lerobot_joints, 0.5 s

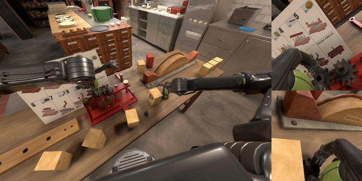R joints 102 68 -123 128 -139 71 -82, 430 -307 827, 0 0 -100, 92 -40 0, 26, tips 15 25 124, 23 67 125, 6 66 125, -10 40 66, -21 39 60. L joints 101 33 -92 122 65 -102 108, 443 109 964, 1 1 -100, -92 -38 -1, 21, tips 16 -28 124, 23 -65 124, 6 -63 125, -10 -43 56, -22 -41 51. Torso joints 352. Base. Camera 98 -19 1317, 64 -15 -76, -23 -97 0
{"right_j1.pos": 102.1, "right_j2.pos": 67.8, "right_j3.pos": -123.2, "right_j4.pos": 127.8, "right_j5.pos": -139.5, "right_j6.pos": 70.6, "right_j7.pos": -82.0, "right_grip.pos": 27, "right_thumb_x.pos": 15.3, "right_thumb_y.pos": 25.3, "right_thumb_z.pos": 124.2, "right_index_x.pos": 23.3, "right_index_y.pos": 66.6, "right_index_z.pos": 125.1, "right_middle_x.pos": 6.2, "right_middle_y.pos": 65.6, "right_middle_z.pos": 125.5, "right_ring_x.pos": -10.0, "right_ring_y.pos": 39.9, "right_ring_z.pos": 65.9, "right_little_x.pos": -21.3, "right_little_y.pos": 38.9, "right_little_z.pos": 59.6, "left_j1.pos": 101.0, "left_j2.pos": 33.0, "left_j3.pos": -91.6, "left_j4.pos": 122.2, "left_j5.pos": 64.7, "left_j6.pos": -102.0, "left_j7.pos": 107.8, "left_grip.pos": 22, "left_thumb_x.pos": 15.8, "left_thumb_y.pos": -28.1, "left_thumb_z.pos": 124.1, "left_index_x.pos": 23.5, "left_index_y.pos": -65.2, "left_index_z.pos": 124.1, "left_middle_x.pos": 6.4, "left_middle_y.pos": -63.3, "left_middle_z.pos": 125.5, "left_ring_x.pos": -9.7, "left_ring_y.pos": -43.2, "left_ring_z.pos": 55.7, "left_little_x.pos": -21.7, "left_little_y.pos": -41.4, "left_little_z.pos": 51.3, "t1.pos": 351.5, "forward.pos": 0.0, "left.pos": 0.0, "turn_left.pos": 0.0}

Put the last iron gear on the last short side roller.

{"right_j1.pos": 102.1, "right_j2.pos": 67.8, "right_j3.pos": -123.2, "right_j4.pos": 127.8, "right_j5.pos": -139.5, "right_j6.pos": 70.6, "right_j7.pos": -82.0, "right_grip.pos": 6, "right_thumb_x.pos": 16.3, "right_thumb_y.pos": 43.9, "right_thumb_z.pos": 119.5, "right_index_x.pos": 22.6, "right_index_y.pos": 56.0, "right_index_z.pos": 122.3, "right_middle_x.pos": 6.2, "right_middle_y.pos": 57.7, "right_middle_z.pos": 122.3, "right_ring_x.pos": -10.0, "right_ring_y.pos": 39.9, "right_ring_z.pos": 62.9, "right_little_x.pos": -20.3, "right_little_y.pos": 38.9, "right_little_z.pos": 56.6, "left_j1.pos": 101.0, "left_j2.pos": 33.0, "left_j3.pos": -91.5, "left_j4.pos": 122.1, "left_j5.pos": 64.8, "left_j6.pos": -102.0, "left_j7.pos": 107.8, "left_grip.pos": 6, "left_thumb_x.pos": 15.3, "left_thumb_y.pos": -41.3, "left_thumb_z.pos": 120.8, "left_index_x.pos": 22.4, "left_index_y.pos": -63.1, "left_index_z.pos": 123.6, "left_middle_x.pos": 5.8, "left_middle_y.pos": -51.6, "left_middle_z.pos": 120.5, "left_ring_x.pos": -9.8, "left_ring_y.pos": -43.5, "left_ring_z.pos": 55.4, "left_little_x.pos": -21.4, "left_little_y.pos": -41.4, "left_little_z.pos": 51.4, "t1.pos": 351.5, "forward.pos": 0.0, "left.pos": 0.0, "turn_left.pos": 0.0}
